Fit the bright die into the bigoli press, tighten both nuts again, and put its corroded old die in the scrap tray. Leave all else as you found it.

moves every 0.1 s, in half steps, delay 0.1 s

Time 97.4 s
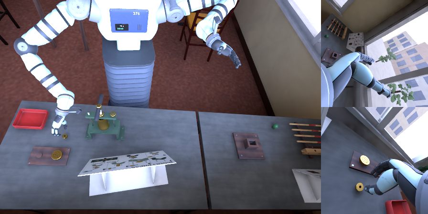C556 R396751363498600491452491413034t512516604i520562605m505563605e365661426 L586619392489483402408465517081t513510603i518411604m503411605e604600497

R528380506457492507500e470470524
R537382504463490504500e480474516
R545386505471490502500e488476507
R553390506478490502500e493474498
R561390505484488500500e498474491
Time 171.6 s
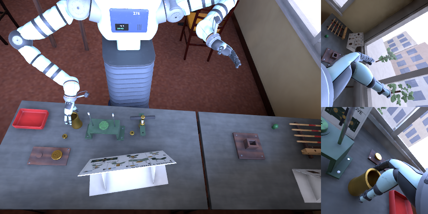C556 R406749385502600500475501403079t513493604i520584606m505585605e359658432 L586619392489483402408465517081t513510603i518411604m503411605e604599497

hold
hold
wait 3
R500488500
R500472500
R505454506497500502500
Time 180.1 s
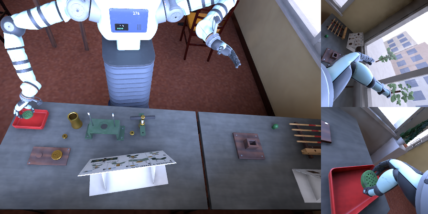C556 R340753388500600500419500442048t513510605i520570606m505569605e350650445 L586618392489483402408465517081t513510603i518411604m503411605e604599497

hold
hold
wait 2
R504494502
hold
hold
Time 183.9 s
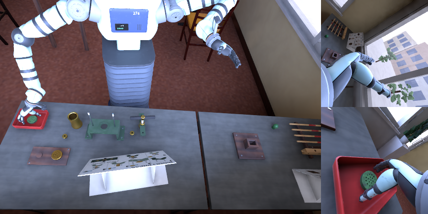C556 R340767388500600500419500441078t513494605i520584605m505584605e355663444 L586619392489483402408465517081t513510603i518411604m503411605e604599497

R503426498e475436504
R522422480494492505500
R551436452482482512500
R573456431474474518500
R586472421471470521500
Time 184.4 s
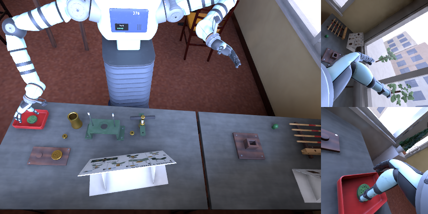C556 R348750380494599490425489434078t513494605i520584605m505585605e351651444 L586618392489483402408465517081t513510603i518411604m503411605e604599497

R589484416474468518500e529544472
R588492414482468512500e536540461
R589498413494468505500e541532452
R588506412510468500500e547520440
R585512411522468495500e557508427
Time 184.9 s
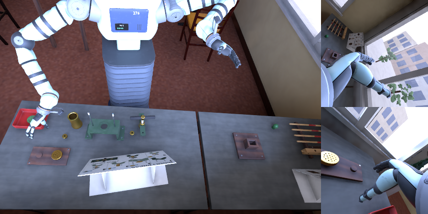C556 R371748356488596474450472418078t513494605i520584605m505585605e359661435 L586619392489483402408465517081t513510603i518411604m503411605e604598497

R584516413529468492500e569500417
R577518420531470491500e580496418
R566518432528474490500
R545516451518482493500
R523520477506492498500
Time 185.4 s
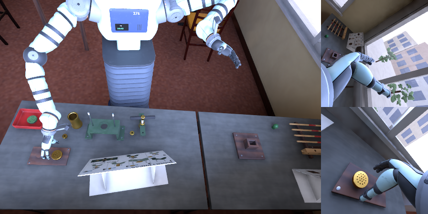C556 R392755335500600498473498404078t513494605i520584605m505585605e379662414 L586619391489483402408465517081t513510603i518411604m503411605e604599497

R505520496
R498510504500500500500
hold
hold
hold
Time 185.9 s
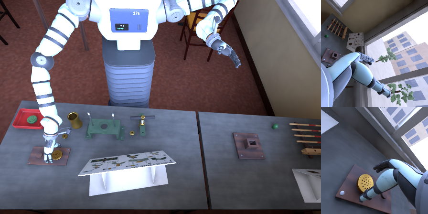C556 R393758333500600500475500403078t513494605i520584605m505585605e387666411 L586618392489483402408465517081t513510603i518411604m503411605e604599497

hold
hold
R498498504
hold
R498498501
hold
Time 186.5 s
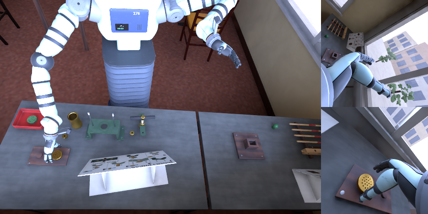C556 R393758334500600500475500403078t513494605i520584605m505585605e387666411 L586619392489483402408465517081t513510603i518411604m503411605e604599497

hold
R500508503t500502500i500498500m500497500
R498520504t500508500i500492500m500491500
R500526503t500511500i500489500m500488500
R501524502t500510500i500489500m500488500
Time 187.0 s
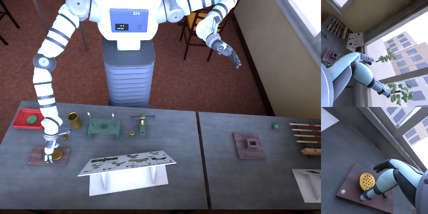C556 R393761334500600500475500403072t513497605i520581606m505581605e389668411 L586619392489483402408465517081t513510603i518411604m503411605e604599497

Rt500510500i500489500m500488500
R498500501t500510500i500490500m500490500
Rt500509500i500496500m501500500
Rt500504500i500500499m500499500
Rt500511499i500497499m500496499
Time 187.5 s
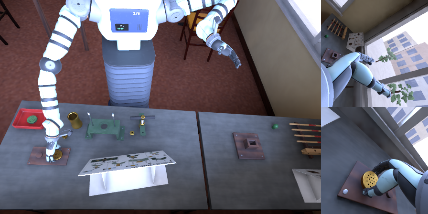C556 R393765333500600500475500403049t513507605i520568606m505568606e393671411 L586619392489483402408465517081t513510603i518411604m503411605e604599497

R500498503t501516498i499493499m499491498
hold
Rt501516498i499490499m500490498
hold
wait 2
R500496503
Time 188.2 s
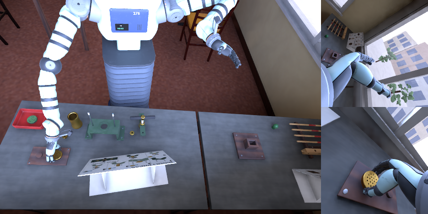C556 R393765333500600500475500403048t513508605i520568605m505568605e394672411 L586619392489483402408465517081t513510603i518411604m503411605e604599497

R500488503
R500480503
R500470503
R500468503
R500476503
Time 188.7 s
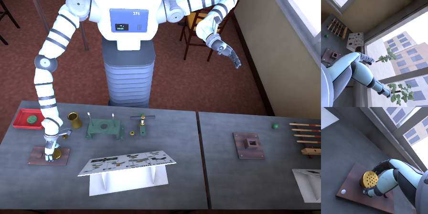C556 R393761334500600500475500403048t513508605i520568605m505568605e389669411 L586619391489483402408465517081t513510603i518411604m503411605e604599497

hold
hold
hold
R505484509
R506472521e467472503
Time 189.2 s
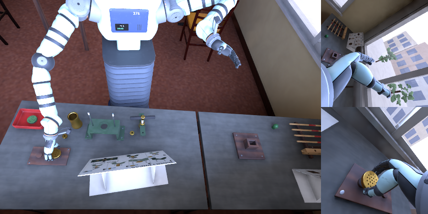C556 R393759334500600500475500403048t513508605i520568605m505568605e387667411 L586619391489483402408465517081t513510603i518411604m503411605e604599497

R511460545
R518452570
R524444588
R527440598
R530438604e443454538
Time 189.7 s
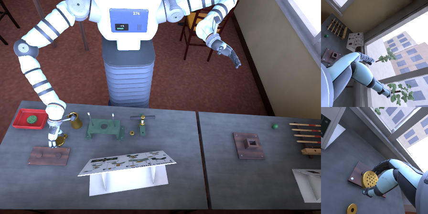C556 R398747350500600499475499403048t513508605i520568605m505568605e371657418 L586619392489483402408465517081t513510603i518411604m503411605e604599497

R531442606e453456535
R536454609e465472533
R543466612e477488529
R549482612e486506521
R553494611e497526515
